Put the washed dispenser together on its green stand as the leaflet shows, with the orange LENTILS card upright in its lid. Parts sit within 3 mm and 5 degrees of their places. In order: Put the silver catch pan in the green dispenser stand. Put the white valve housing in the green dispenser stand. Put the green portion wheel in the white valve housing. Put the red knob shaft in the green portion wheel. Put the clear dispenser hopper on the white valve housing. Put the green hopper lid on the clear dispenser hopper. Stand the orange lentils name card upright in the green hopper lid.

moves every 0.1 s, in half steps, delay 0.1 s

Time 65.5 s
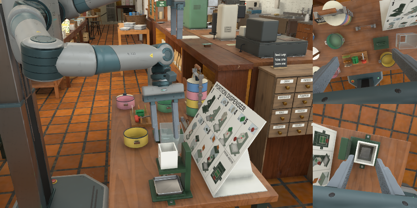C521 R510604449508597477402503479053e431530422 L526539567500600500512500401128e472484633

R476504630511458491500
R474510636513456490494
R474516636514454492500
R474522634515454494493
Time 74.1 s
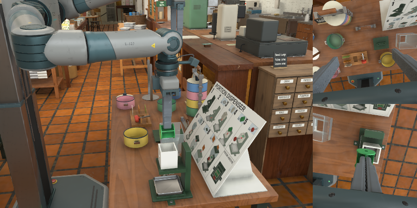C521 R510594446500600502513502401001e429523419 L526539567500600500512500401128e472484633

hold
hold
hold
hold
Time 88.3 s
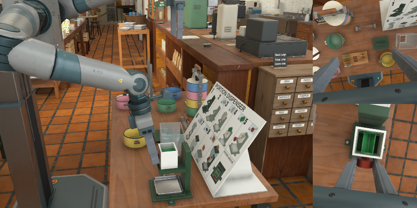C521 R500620442521598502513499401036e412521413 L526539567500600500512500401128e472484633

hold
hold
hold
R497492503
R497480503
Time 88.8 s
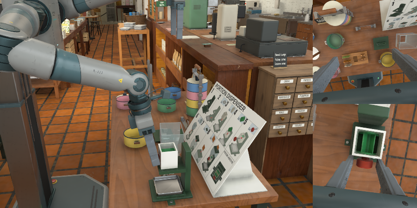C521 R500619442521598502513499401054e412521413 L526539567500600500512500401128e472484633

R497458503
R498432505
R502420519500502500520
R509426546500502504500
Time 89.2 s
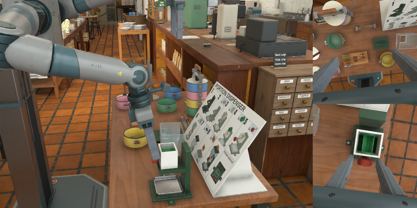C521 R500612442521598502513499401054e410520412 L526539567500600500512500401128e472484633

R520442576499504507525
R528464603499504512500
R533480619499506513516
R535494629499506513500e613532549
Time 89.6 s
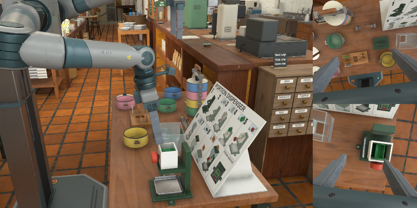C521 R504604455517599501511500401102e416521414 L526539567500600500512500401128e472484633

R536502631499506513517
R534508632499506513500
R534512632499506513507
R534516632499506513500
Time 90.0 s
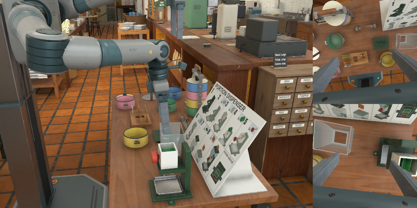C521 R510604476509600501507500400128e434526423 L526539567500600500512500401128e472484633

R533522625499504512500
R530536613499504512500
R522544589
R512546556500502504500e542528547
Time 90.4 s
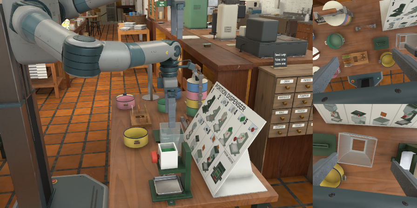C521 R516609496501600500505500400128e452532436 L526540567500600500512500401128e472484633

R503536527e522516525
hold
R499508503
hold
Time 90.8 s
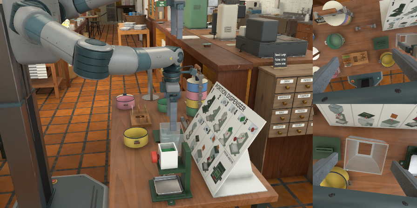C521 R517615501500600500504500400128e457536441 L526539567500600500512500401128e472484633

hold
hold
R496510502
R496526502
R496546502
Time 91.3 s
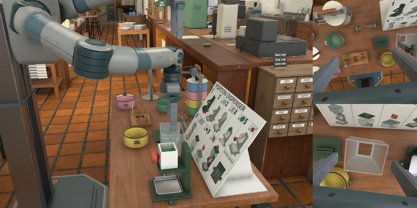C521 R517616501500600500504500400128e457536442 L526539567500600500512500401128e472484633

R498558501502502499500
R498558501
R496548502
R496528502
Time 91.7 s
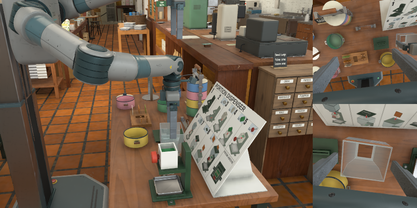C521 R517625501500600500503500400128e457540442 L526539567500600500512500401128e472484633

hold
R498502501
R498498501500500500460
R498498501498500501460
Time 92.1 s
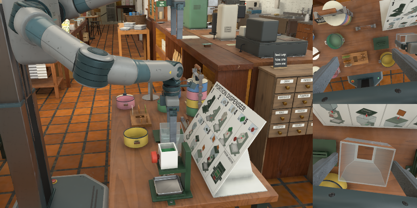C521 R517628501500600501503501400128e456542443 L526539567500600500512500401128e472484633

R499498503498500501460
R499498503500500500490
R499498503500500500490
R498498501500500500490
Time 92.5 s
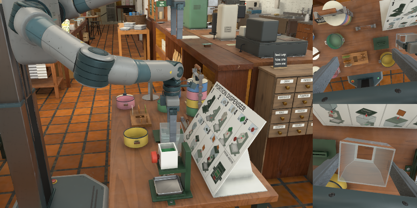C521 R517629501500600500503500400109e457542443 L526539567500600500512500401128e472484633

hold
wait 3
R496482502
R497466499
R499436492499498498500
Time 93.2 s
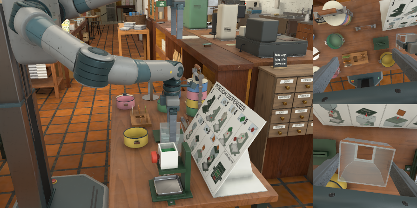C521 R517628501500600500503500400109e457542443 L526540567500600500512500401128e472484633

R500412480
R502388464500496500500e488446473
R502376451e484440470
R503372437500496500500e478438466
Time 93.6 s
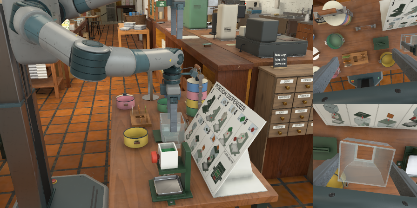C521 R517613496500600500505500400109e455536440 L526539567500600500512500401128e472484633

R502378425500494500500
R504388411500494500500
R505400397500494500500
R506416384
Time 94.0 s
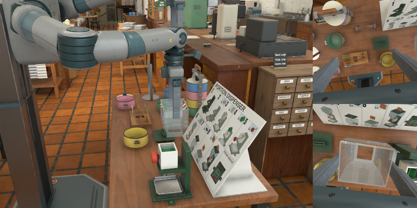C521 R518594483500600501508501400109e450526433 L526539567500600500512500401128e472484633

R508428374500496500500
R508440370498496501500
R510446369498494501500
R508464379e478478484
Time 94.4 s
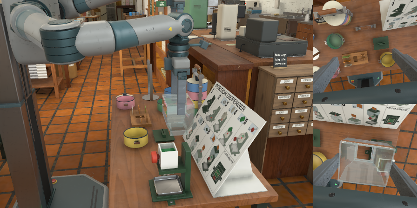C521 R520583462500600501510501401109e443521427 L526539567500600500512500401128e472484633

R504484395497496499500
R504506429
R502520460
R499520483
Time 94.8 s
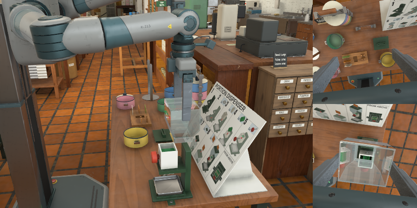C521 R522581446500600501513501401109e439518424 L526539567500600500512500401128e472484633

R498512495500500500500
hold
hold
R497496503
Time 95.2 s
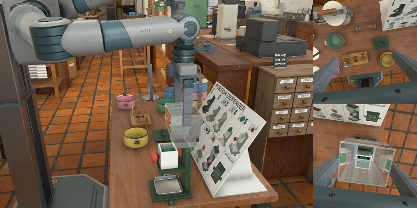C521 R522584444500600500513500401109e439519424 L526539567500600500512500401128e472484633

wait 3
R497494503
hold
hold
R483496501
R467496499
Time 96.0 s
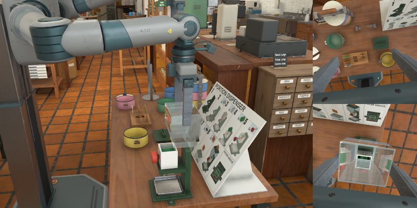C521 R522583445500600500513500401109e439519424 L526539567500600500512500401128e472484633

R444496496
R431498493
R442506493
R463514496
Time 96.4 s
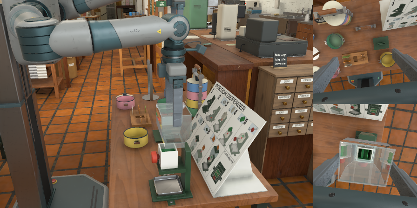C521 R513584444500600500513500401109e432519421 L526539567500600500512500401128e472484633

R483522501
R495526502
R497524503
R496520502
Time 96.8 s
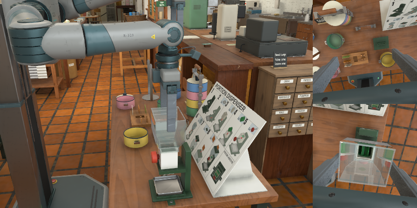C521 R511588443500600500513501401109e429519419 L526540567500600500512500401128e472485633

hold
R496504502
hold
hold
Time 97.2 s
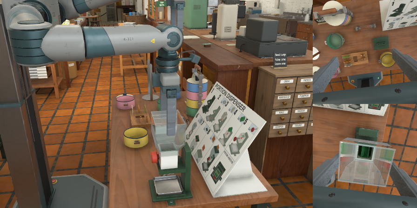C521 R510590443500600500513500401109e428520419 L526539567500600500512500401128e472484633

hold
hold
R496496502500500500515
hold
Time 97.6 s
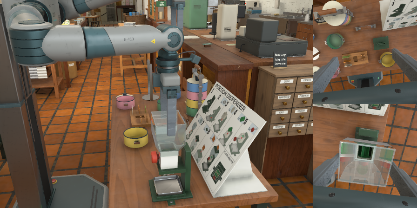C521 R511590443500600500513501401109e429520419 L526539567500600500512500401128e472484633

hold
hold
R499490503
R499476503
R498452505
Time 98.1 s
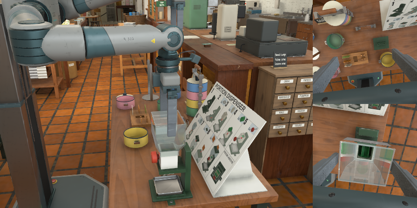C521 R510590443500600501513501401124e428520419 L526539567500600500512500401128e472484633

R496430511501500497500
R497426532501500497492
R496440565500500496500
R496460600500500496492e528494514
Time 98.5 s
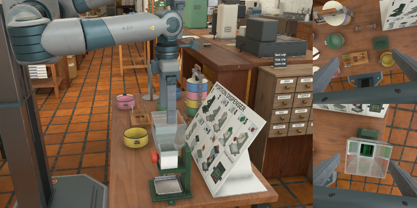C521 R510580446501600501513501401116e428518419 L526539567500600500512500401128e472484633

R496474626501500493500e539496520
R497484641500500491493e545498524
R494494647500500491500
R494508647502500490500
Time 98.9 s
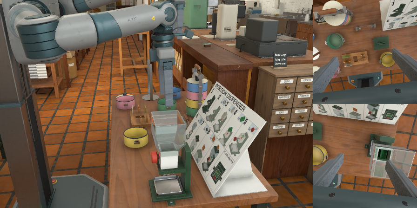C521 R510576466505600501513500401101e433517421 L526540567500600500512500401128e472484633

R496526644502500490500
R496544639502500490494
R495562633502500490500
R496576626502500490495
